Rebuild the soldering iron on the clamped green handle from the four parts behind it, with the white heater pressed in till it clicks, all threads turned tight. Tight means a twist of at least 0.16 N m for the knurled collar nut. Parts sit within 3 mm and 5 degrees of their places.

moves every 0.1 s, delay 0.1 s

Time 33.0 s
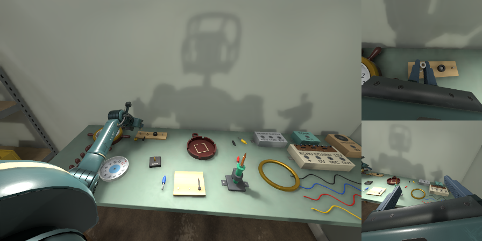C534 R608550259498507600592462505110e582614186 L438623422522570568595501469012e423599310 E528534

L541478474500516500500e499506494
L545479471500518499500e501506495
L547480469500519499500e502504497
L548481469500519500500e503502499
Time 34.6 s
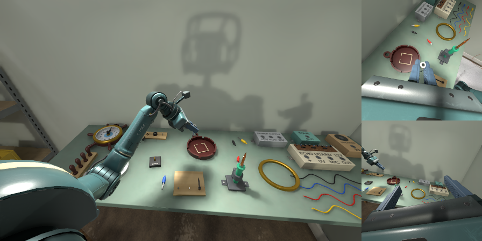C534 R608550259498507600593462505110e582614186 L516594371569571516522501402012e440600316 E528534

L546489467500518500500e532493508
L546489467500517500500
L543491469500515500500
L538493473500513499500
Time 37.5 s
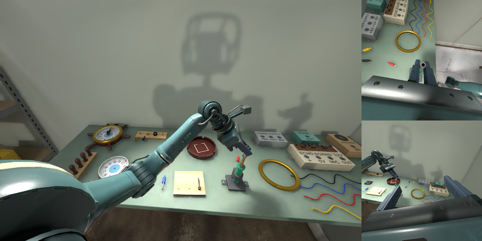C534 R608549259498507600592462505110e582614186 L558595342570570488482500402012e466598316 E528534

hold
L500501500
L500504500
L500504500
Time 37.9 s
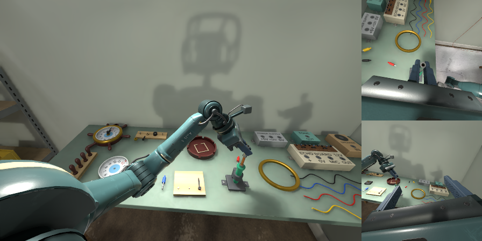C534 R608549259498507600592462505110e582614186 L559595342570570488482500402012e466598316 E528534

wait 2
L500501500
L500499500
L500498500
hold
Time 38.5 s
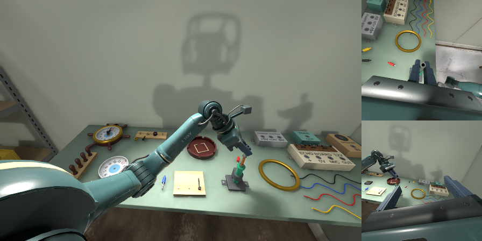C534 R608549259498507600592462505110e582614186 L558595342570570488482500402012e466598316 E528534

L500501500
L500504500
L500504500
hold
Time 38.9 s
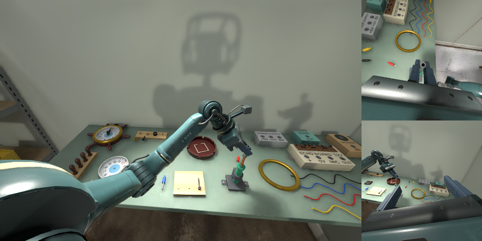C534 R608549259498507600592462505110e582614186 L558596342570570488482500402012e466599316 E528534

hold
L500505500
L500511500
L500515500e499506493
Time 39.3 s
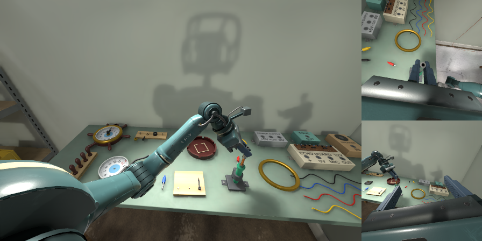C534 R608549259498507600592462505110e582614186 L558598342570570488482500402012e465599315 E528534

L500515500
L500515500
L499515500
L499512500
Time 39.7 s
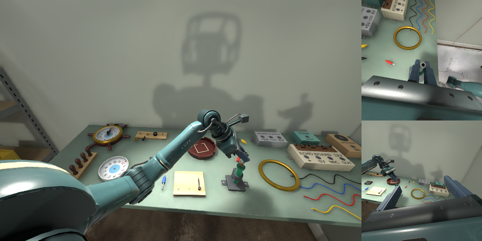C534 R608550259498507600592462505110e582614186 L558604342570570488482500402012e465602313 E528534

L500509500
hold
hold
hold
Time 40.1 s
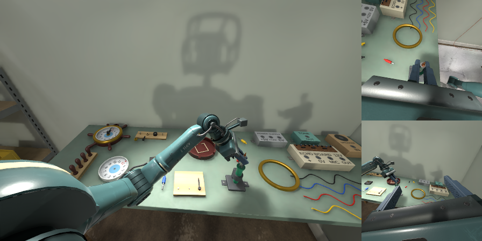C534 R608550259498507600592462505110e582614186 L558607342570570488482500402012e464603312 E528534

L500500500500500500538
hold
hold
hold
hold
